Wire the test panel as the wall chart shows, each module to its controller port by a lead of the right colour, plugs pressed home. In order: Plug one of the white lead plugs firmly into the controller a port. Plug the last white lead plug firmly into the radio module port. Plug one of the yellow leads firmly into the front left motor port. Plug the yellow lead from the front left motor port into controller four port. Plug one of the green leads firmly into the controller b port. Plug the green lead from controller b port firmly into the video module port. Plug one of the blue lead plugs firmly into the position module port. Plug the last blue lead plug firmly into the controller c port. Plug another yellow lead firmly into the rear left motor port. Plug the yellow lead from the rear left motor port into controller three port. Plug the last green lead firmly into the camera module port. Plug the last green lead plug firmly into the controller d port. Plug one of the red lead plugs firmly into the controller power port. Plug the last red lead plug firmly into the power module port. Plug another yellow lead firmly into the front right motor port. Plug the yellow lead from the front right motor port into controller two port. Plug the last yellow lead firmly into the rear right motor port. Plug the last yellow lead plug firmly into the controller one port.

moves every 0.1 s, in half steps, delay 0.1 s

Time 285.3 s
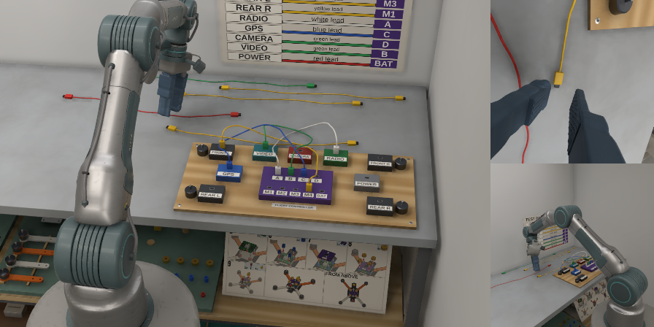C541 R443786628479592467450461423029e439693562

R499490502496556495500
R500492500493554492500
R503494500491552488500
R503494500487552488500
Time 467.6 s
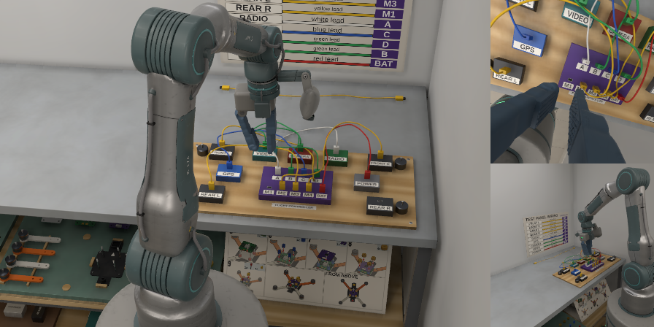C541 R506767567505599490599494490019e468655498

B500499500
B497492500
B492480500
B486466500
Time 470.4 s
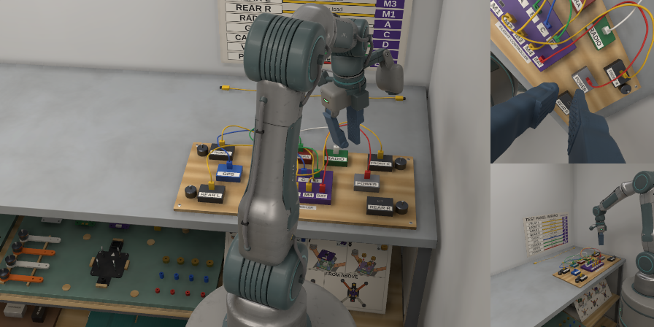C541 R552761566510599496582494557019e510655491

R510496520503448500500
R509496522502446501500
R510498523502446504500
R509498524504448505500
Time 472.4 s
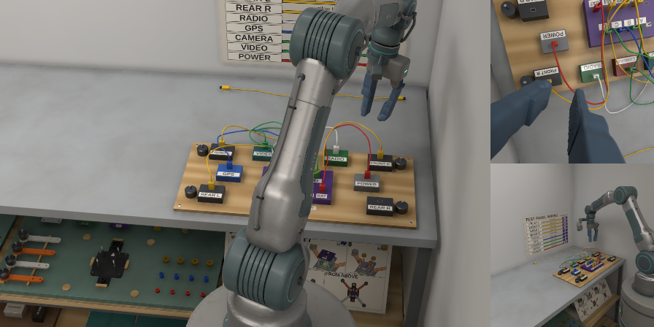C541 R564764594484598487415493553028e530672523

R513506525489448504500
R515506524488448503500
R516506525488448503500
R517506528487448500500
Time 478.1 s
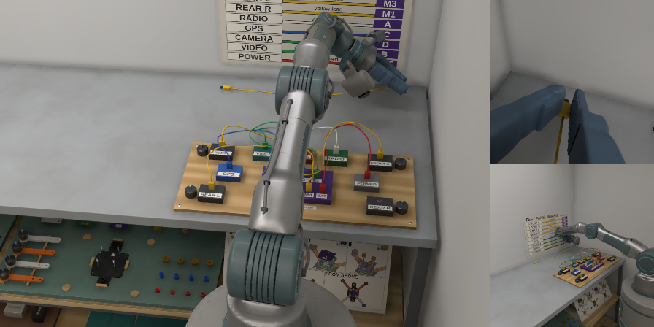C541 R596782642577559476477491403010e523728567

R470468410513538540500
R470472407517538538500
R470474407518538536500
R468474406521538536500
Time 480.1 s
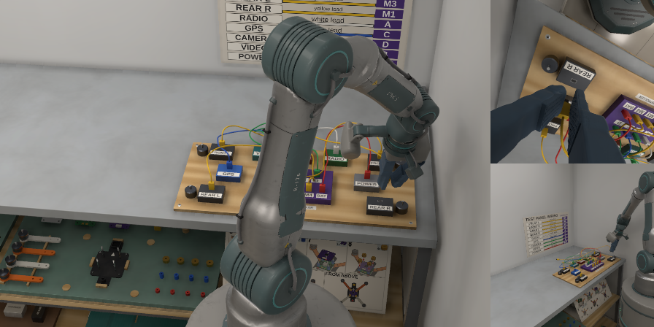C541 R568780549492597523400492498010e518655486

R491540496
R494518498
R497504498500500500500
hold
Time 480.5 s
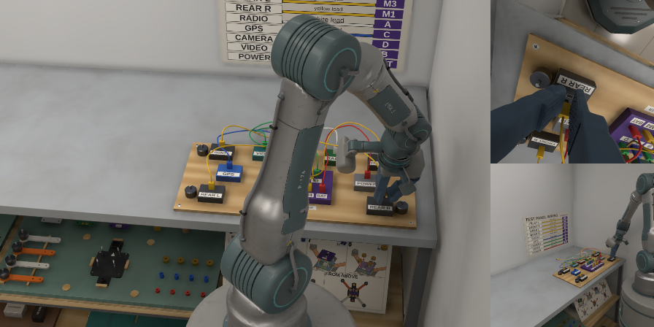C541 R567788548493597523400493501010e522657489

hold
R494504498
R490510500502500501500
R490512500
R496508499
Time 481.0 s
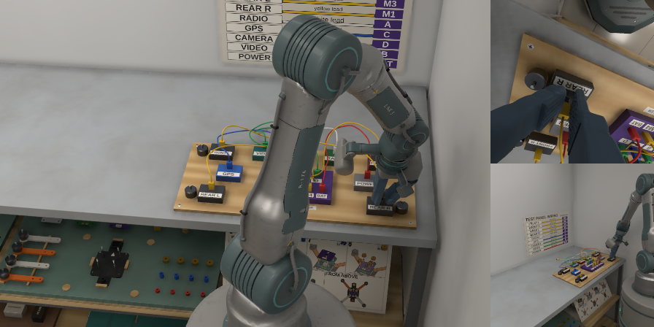C541 R565789548493597524400492501010e522657490

R498506499
R498504499
R497504498
hold
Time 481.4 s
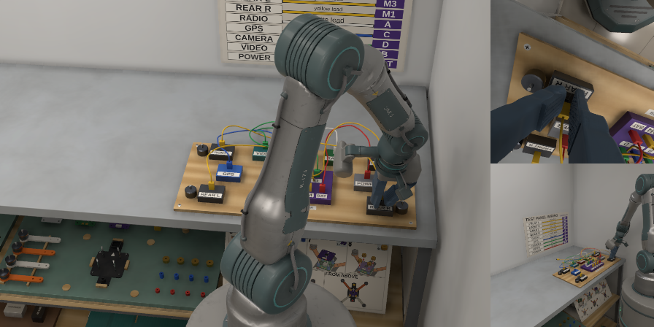C541 R565791548493597524400492501010e523657491

hold
R498502499497500500500
R498502499494500501500
R498504499492500501500
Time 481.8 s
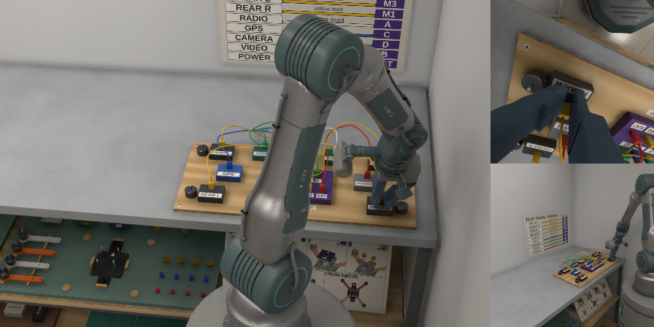C541 R565791548493597523400493501010e523657491

hold
R498504499497500500500
hold
hold
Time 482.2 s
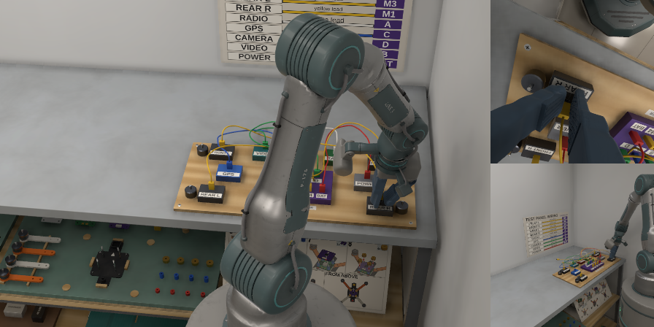C541 R565791548492598520400492501010e523657492

R497504498499494502500
R497506498499492502500
R497506498500504500500
R496506499500516500500
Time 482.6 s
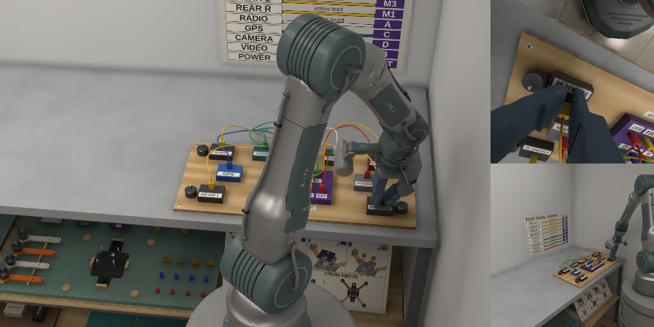C541 R565791548492598519400492498010e524658492

R496506499499508502500
R498506499499496502500
R498502499500494500500
R498498499500496500511
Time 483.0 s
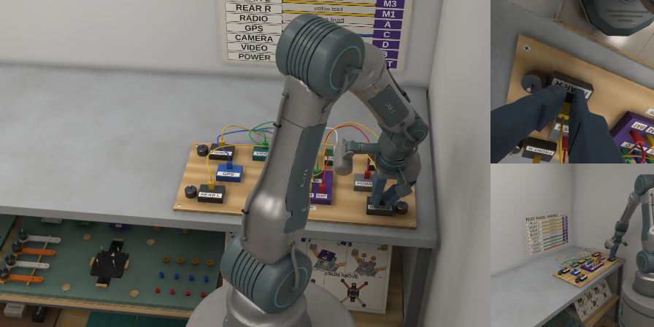C541 R565791548492598520400492502010e524657492

hold
R498498499500500500500
hold
hold
R497496498
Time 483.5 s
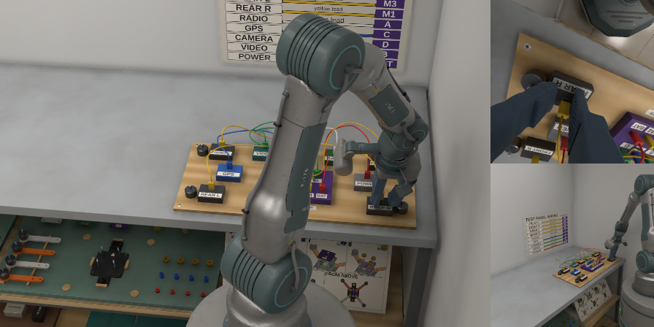C541 R565791549492598520400492501021e524657492

R494496498498500499500
R494496498487502500500
R497494500474506501500
R499494502467506500500
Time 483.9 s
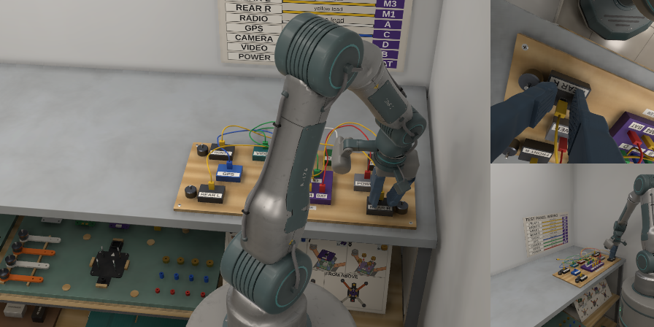C541 R564790548492599513400492502021e523658493

R500492500467506500500
R498492499467506500500
R500494500470506500500
R500496500480504500500
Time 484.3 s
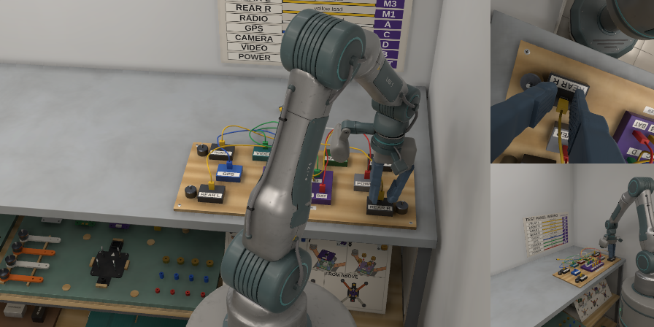C541 R565789549492599489401493509021e525660500

R502498497
hold
R500498497
hold
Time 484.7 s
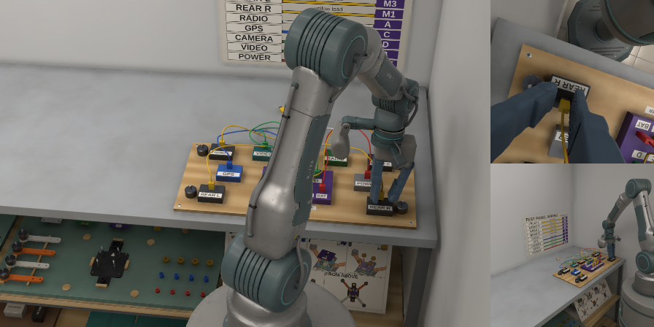C541 R565789549492598483401494511021e527662504

R498498499500500500479
hold
hold
hold
hold
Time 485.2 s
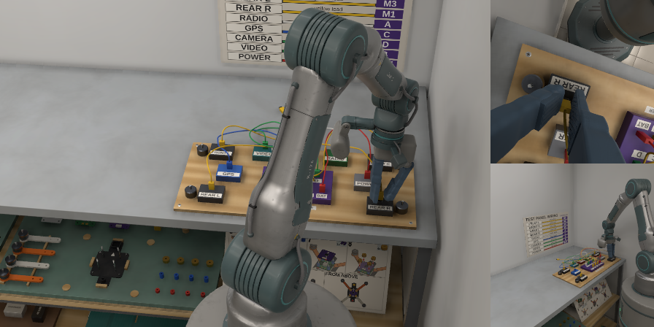C541 R565789549492598483401494511012e527662504

hold
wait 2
R500498497514500498500
R498500496527500498500
R499502494531502499500
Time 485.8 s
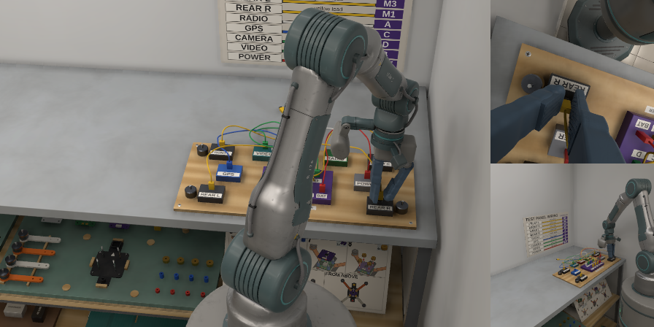C541 R565789549492599487401493510011e526661503

R499502494524502498500
R499504494
R498506496500500500500
R496514495493500502500
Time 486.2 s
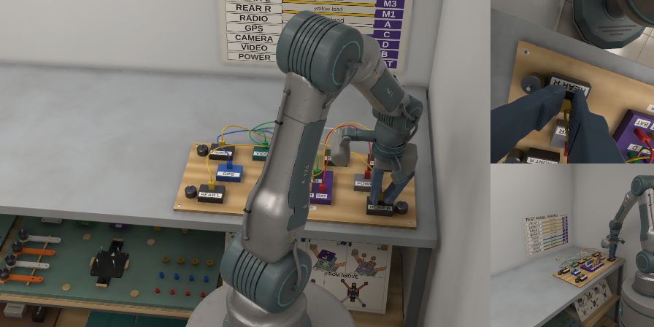C541 R565790548494600504401493510011e524658496

R495524494493500502500
R493528492495500504500
R492530491495500504500
R492532491
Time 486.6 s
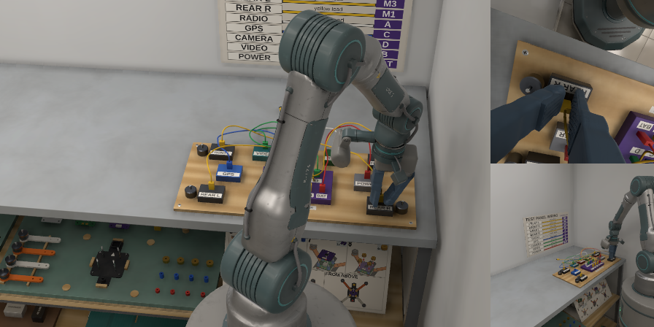C541 R565791549493600503401493510011e525659498

hold
hold
R494514495498500503500
R498502499500500500510
R498498499500500500508
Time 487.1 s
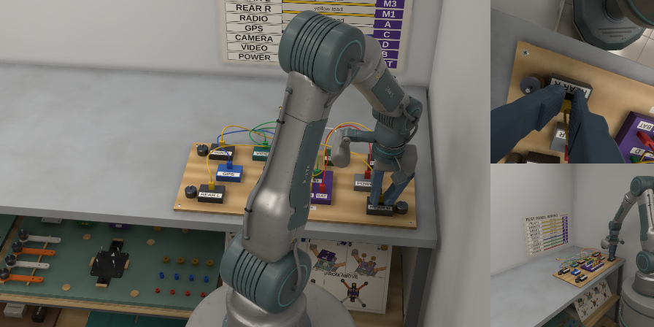C541 R565791549494600502401493510011e525659497

hold
hold
hold
R498494499
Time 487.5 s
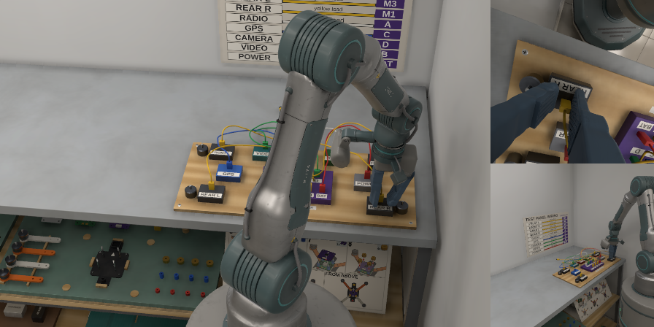C541 R565791549494600502401493510019e525659497

R497490498
R497476498
R497462498
R500444497
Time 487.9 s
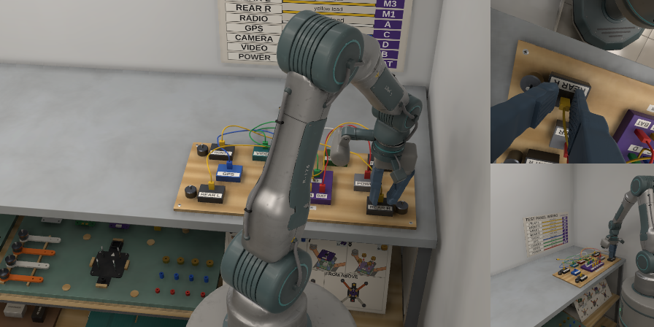C541 R565789549494600502401493510019e523658496

R500432497
R498428499
R497432498
R500442497
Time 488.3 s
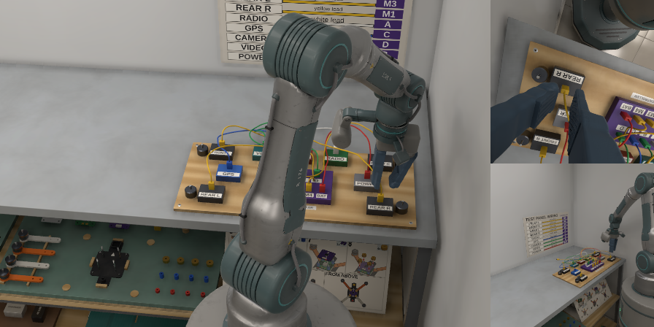C541 R565776549494600503401493510019e518656489

R500456497
R498474499
R498490499
hold
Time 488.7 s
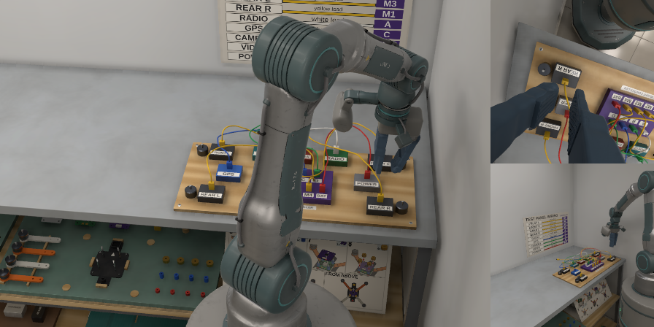C541 R565766549494600502401493510019e514655486

hold
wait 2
B502505500
B506515500
B510527500
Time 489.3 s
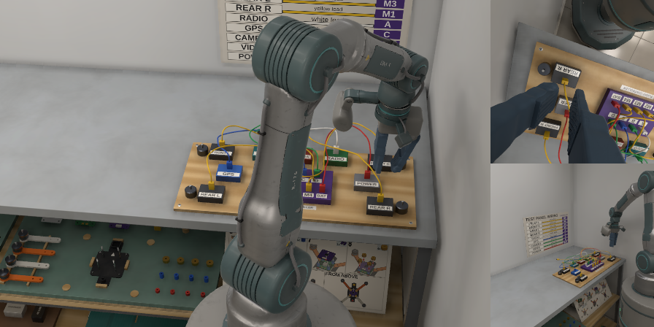C541 R565767549493600502401493510019e514655486

B514537500
B518545500
B521552500
B523557500
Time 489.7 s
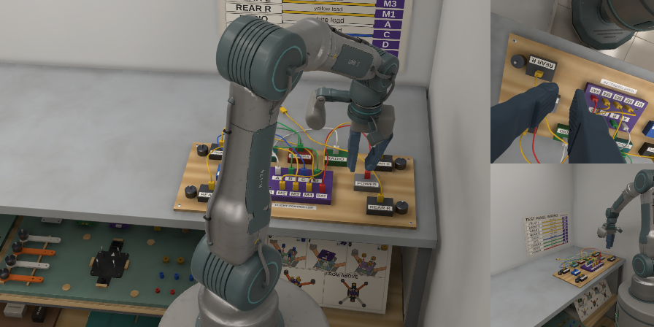C541 R548766551493600502401493510019e498655488

B524561500
B525562500
B524561500
B523559500
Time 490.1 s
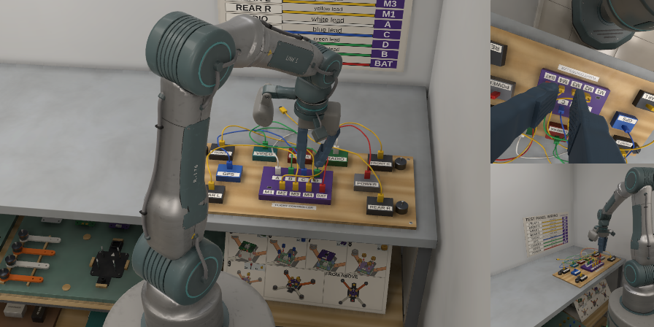C541 R521766555493600502401493510019e471655492

B521554500
B519547500
B516539500
B512530500
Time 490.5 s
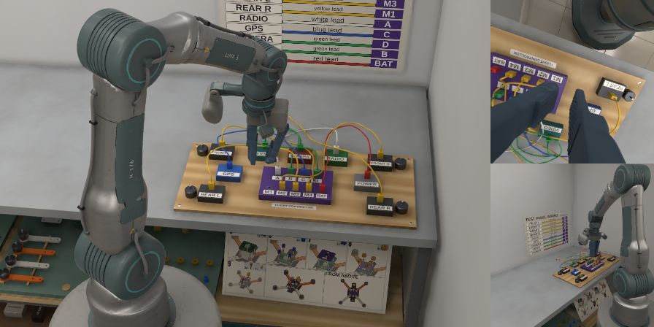C541 R496766558494600502401493510019e446655495

B507520500
hold
hold
hold
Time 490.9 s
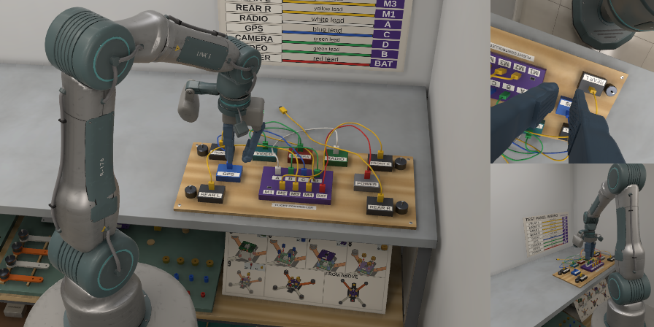C541 R486766560494600502401494510019e436655497

hold
hold
hold
hold
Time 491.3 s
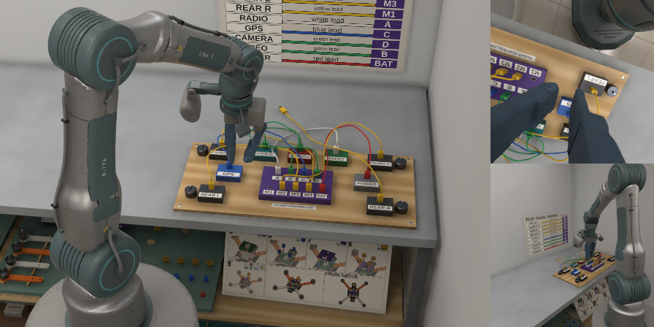C541 R487767560493600502401493510019e436655497

R500482503500514500500
R504468511500528500500
R509468527500540500500
R516480542500548500503
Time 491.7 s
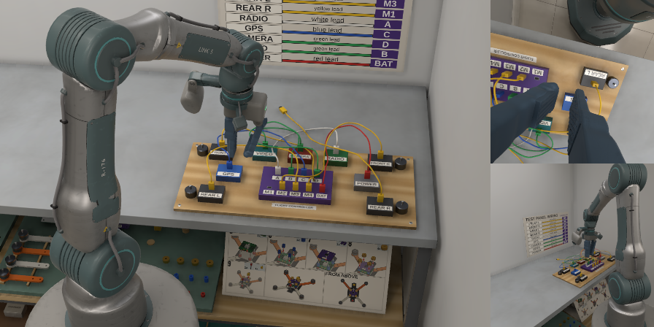C541 R488762562494600503403493524019e436655496

R520490553498552503500
R522496554494552505504
R522500557488550509500
R521504558488550513500
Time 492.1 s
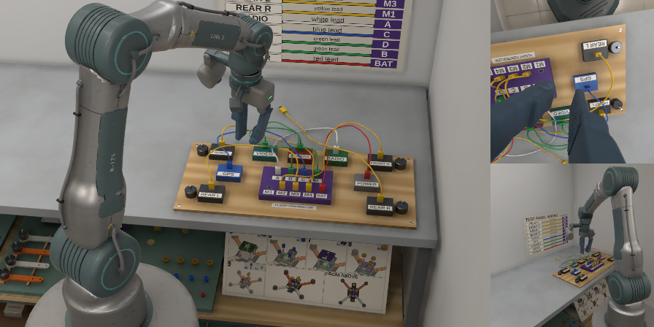C541 R492761573492600501419493559023e441657504

R521508561488550516500
R523508563487548518503
R522510564488548519500
R520514566492548521500
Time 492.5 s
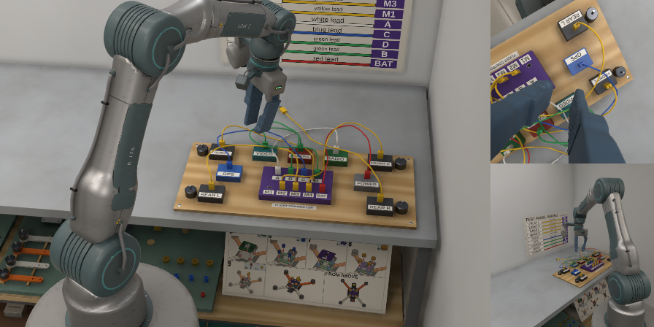C541 R498763587480598495447493585026e453664519

R520514566493546522500
R522514567495546524500
R522516567498546526500
R522518567499546527503
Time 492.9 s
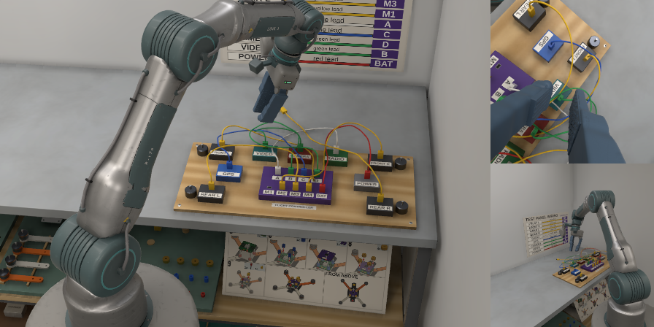C541 R502766602462593500481493598026e466677532

R521518568501546528500
R521518568504546528500
R521518568508546526500
R521520568511546526500
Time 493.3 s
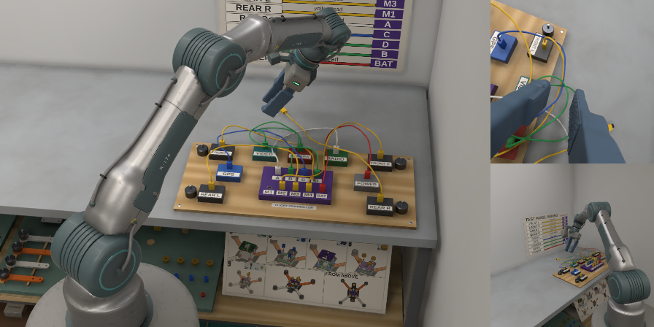C541 R508771617446583516517492598029e478690540

R522520567512546527500
R525522567515546526500
R523524565519546524500
R523526563520548523500
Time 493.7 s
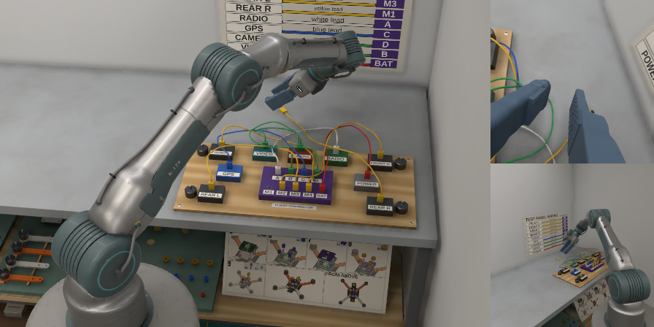C541 R513776632441569541550491586029e485700543

R522526557522548521500
R522528554523546520500
R521530546524544515500
R517536533523542513500
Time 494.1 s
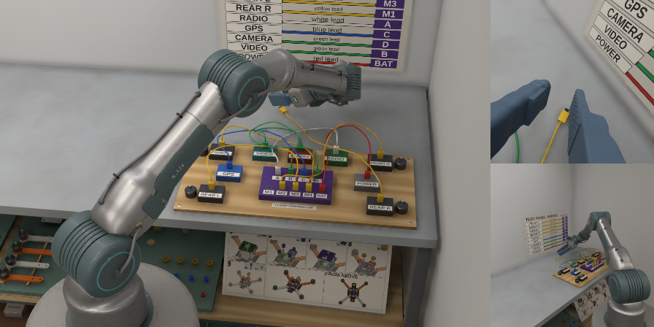C541 R517783645450552569577491563029e488704543

R511536516517530508500
R503534502508516503500
R500518497
R497504498501502498500
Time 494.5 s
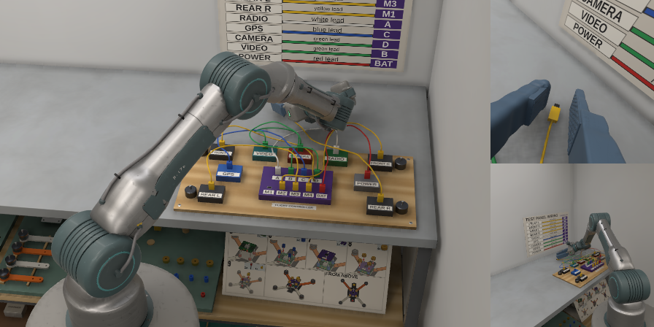C541 R520791649461542582588490547029e489706544

hold
hold
hold
R495498496500500500496
R494502495500500500491
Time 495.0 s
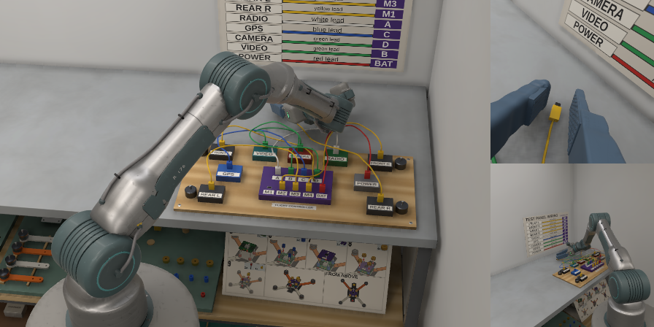C541 R519791649462542582588489546029e489706544

R492504494
R492504494
R494508495
R497512498
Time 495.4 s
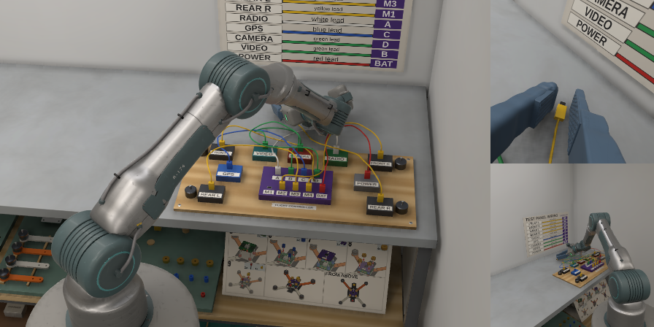C541 R518792648462542582588489546020e489706544

R498514499
R498508499
R498504499
R500502497500500500480
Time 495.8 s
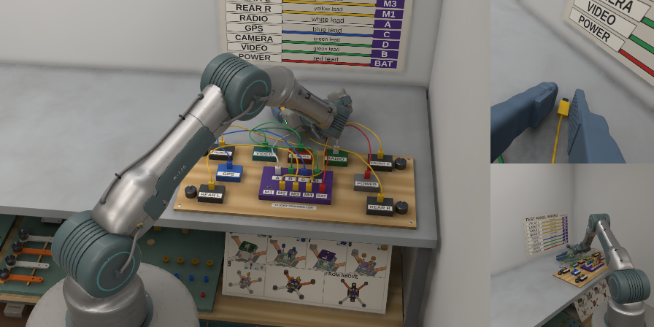C541 R518795648462542582588489546020e489707544

hold
hold
hold
hold
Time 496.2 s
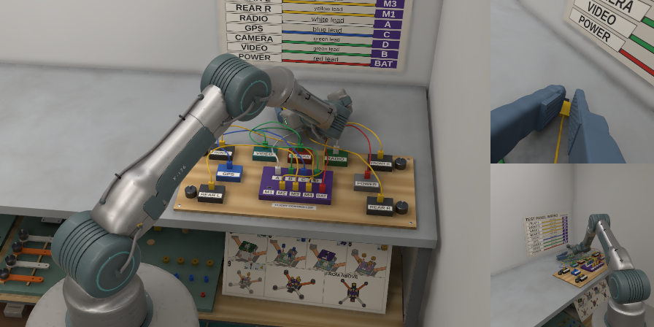C541 R518795648461542582588490547010e489708544

hold
R502480491497502498500
R506456482492504497500
R510432460483506492500
